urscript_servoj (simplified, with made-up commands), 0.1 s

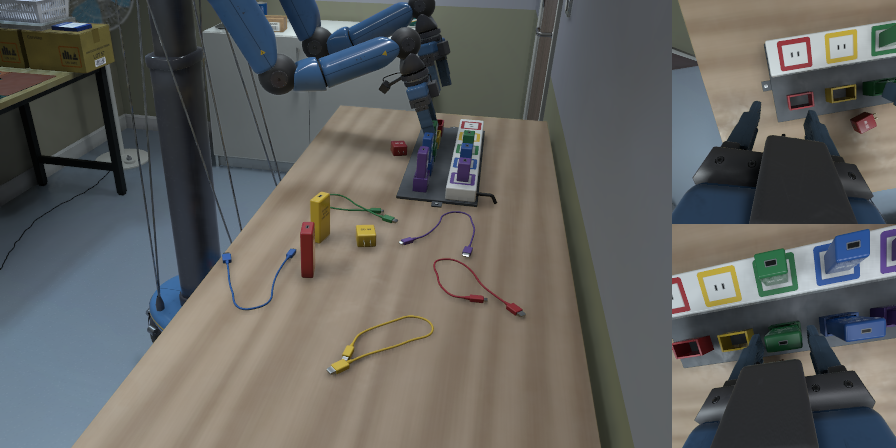R joints -21 21 88 -7 -90 20, 602 -41 941, 35 0 -94, 1 -100 0, 63. L joints 1 19 100 7 -100 -18, 601 194 989, 32 -12 -94, -33 -94 0, 63. Torso joints 745. Base. Camera 726 -1571 1478, -21 85 -48, 97 24 0
right: servoj([-0.3740, 0.3672, 1.5288, -0.1271, -1.5633, 0.3475])
right: rq_move(84)
left: servoj([0.0106, 0.3316, 1.7431, 0.1232, -1.7426, -0.3093])
left: rq_move(84)
set_torso([0.745])
set_base([0.000, 0.000, 0.0000])

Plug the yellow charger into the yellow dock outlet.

right: servoj([-0.3743, 0.3666, 1.5379, -0.1275, -1.5716, 0.3465])
set_base([0.000, 0.000, 0.0004])
